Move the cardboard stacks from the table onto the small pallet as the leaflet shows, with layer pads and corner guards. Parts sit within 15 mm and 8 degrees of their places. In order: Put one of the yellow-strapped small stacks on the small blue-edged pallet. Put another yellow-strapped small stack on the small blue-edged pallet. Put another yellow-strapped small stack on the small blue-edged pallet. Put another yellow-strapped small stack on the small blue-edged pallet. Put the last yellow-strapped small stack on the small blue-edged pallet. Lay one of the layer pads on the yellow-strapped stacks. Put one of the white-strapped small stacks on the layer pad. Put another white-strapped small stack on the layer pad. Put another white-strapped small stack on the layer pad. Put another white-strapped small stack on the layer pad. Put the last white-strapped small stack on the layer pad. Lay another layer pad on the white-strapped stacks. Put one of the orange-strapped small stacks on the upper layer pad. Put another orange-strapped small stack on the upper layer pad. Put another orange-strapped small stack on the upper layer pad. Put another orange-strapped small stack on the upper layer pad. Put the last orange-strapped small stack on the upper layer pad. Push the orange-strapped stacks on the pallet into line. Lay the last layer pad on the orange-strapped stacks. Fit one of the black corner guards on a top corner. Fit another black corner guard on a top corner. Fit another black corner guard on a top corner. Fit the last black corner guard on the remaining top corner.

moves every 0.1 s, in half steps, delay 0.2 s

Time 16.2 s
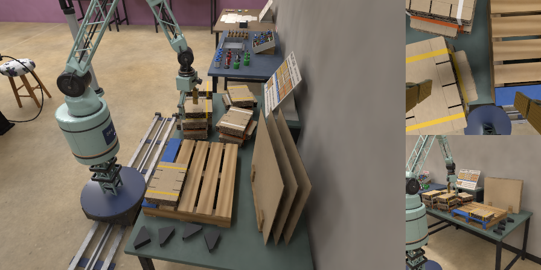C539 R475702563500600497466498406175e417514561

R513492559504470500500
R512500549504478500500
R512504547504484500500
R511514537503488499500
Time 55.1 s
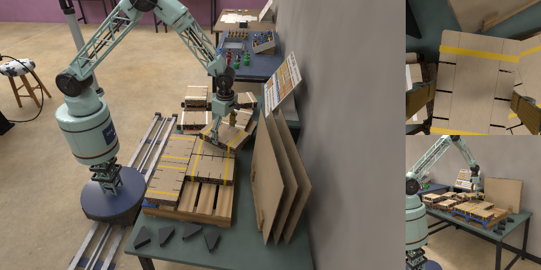C539 R522710509501600501440502420150e443540528

R469500393497484501500
R469500393497486501500
R469500393497486501500
R469502393497484501500
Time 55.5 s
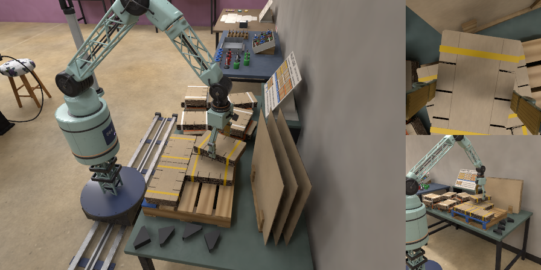C539 R516711486501600501451502413150e439540514

R469502393497484501500
R469500393497484501500
R469500393497484501500
R470500391496486500500
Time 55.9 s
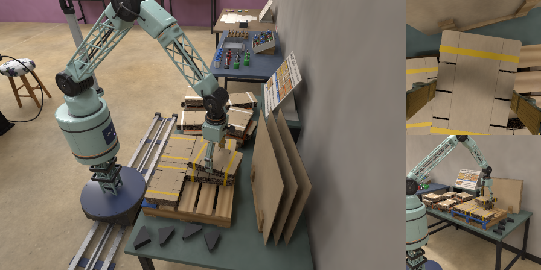C539 R509711463500600502462502408150e435542500

R471500396496486500500
R470502405497484501500
R476506416497484501500
R479512427497488501500
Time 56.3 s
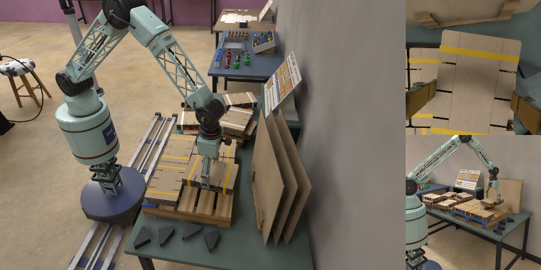C539 R503711440500600501474501404150e431546487

R484518444496492500500
R492524467497494498500
R497520486
R499508497497498501500
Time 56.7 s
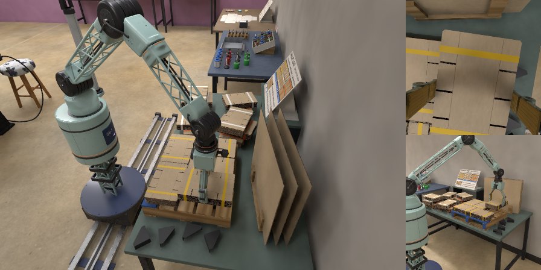C539 R499715426500600501482501402150e428550477

hold
hold
hold
R499510502
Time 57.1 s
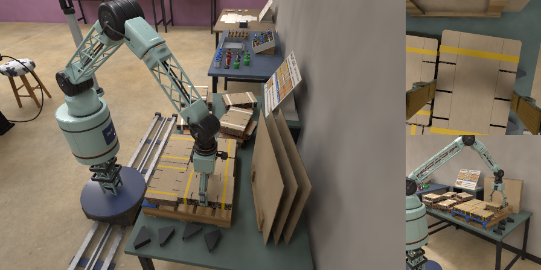C539 R499717425500600500483500401150e429552476

R499526502
R499544502
R496552502
R492550502
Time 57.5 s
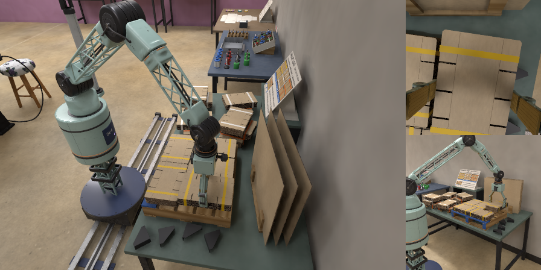C539 R499721425500600500483500401150e430553476

R486540503
R489528503
R495516501
R499506502
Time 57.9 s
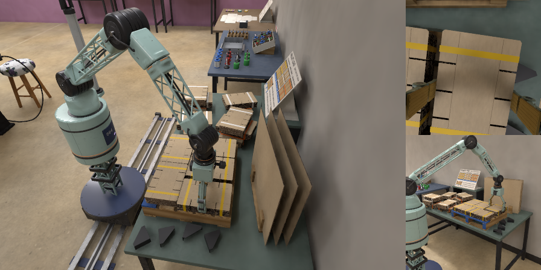C539 R497731426500600500483500401150e432559473

R500502500500500500511
hold
hold
hold
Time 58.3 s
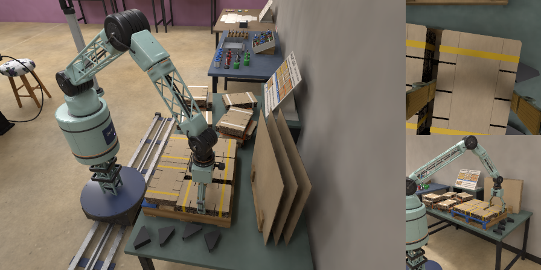C539 R496733426500600500483500401155e433560473

hold
R498492499508500498500
R498484499518500497500
R498480499524500496500
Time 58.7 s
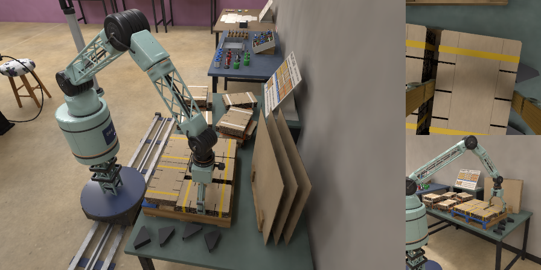C539 R496732426500600501483501401162e433560473

R500482507524500496500
R501488517515500498500
R505496526
R507500527
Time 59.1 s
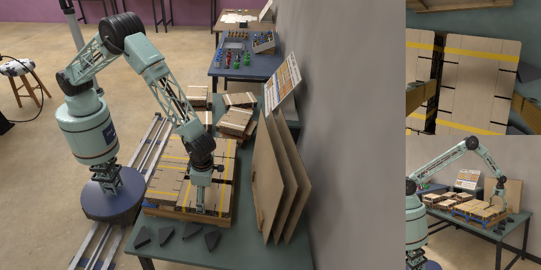C539 R496728427503599515484515402162e430561467

R503500523
R500500512
R500500504
hold
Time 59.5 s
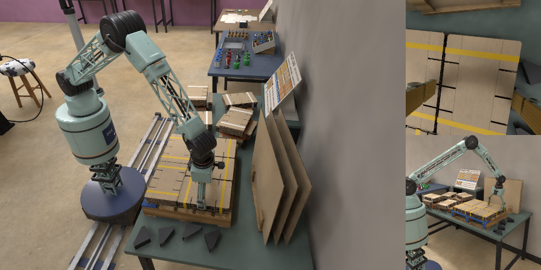C539 R497728432503599516483516403162e430560469

hold
R499490497
R500476496
R499456495
R499446495
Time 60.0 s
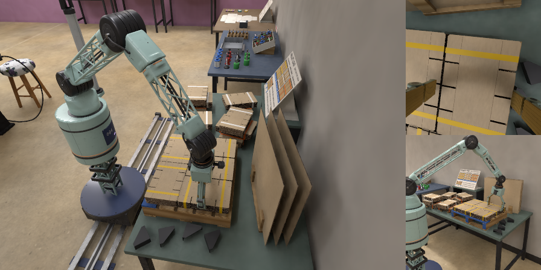C539 R497727432503599516483516403162e430560469

R499452497
R501468498
R500486500
R500496500
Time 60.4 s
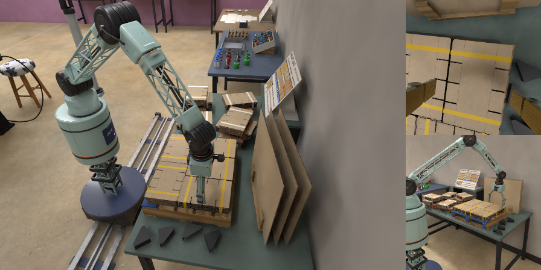C539 R497717431503599516484516403162e427554471

hold
hold
hold
B500495500
B500485500
